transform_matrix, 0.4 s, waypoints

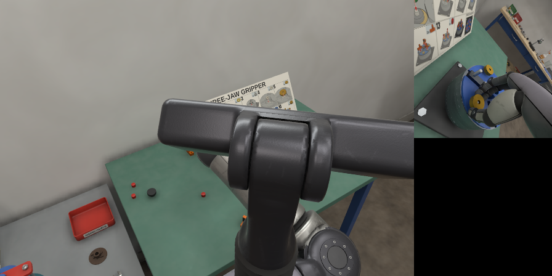R 501 -354 962, 0 0 -100, -16 -99 0, 21, tips 12 24 104, 20 57 106, 5 58 106, -8 34 55. Base. Camera -73 125 1721, 68 -35 -64, -50 -87 -5
matrix: 0.987 -0.161 0.001 0.501 -0.161 -0.987 0.003 -0.354 0.000 -0.003 -1.000 0.962; gripper: 0.021; thumb: 0.012 0.024 0.104; index: 0.020 0.057 0.106; middle: 0.005 0.058 0.106; ring: -0.008 0.034 0.055
base: 0.000 0.000 0.000

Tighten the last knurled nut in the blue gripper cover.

matrix: 0.869 -0.496 0.001 0.502 -0.496 -0.869 -0.004 -0.355 0.003 0.003 -1.000 0.961; gripper: 0.002; thumb: 0.016 0.050 0.093; index: 0.017 0.040 0.100; middle: 0.004 0.041 0.099; ring: -0.008 0.034 0.052
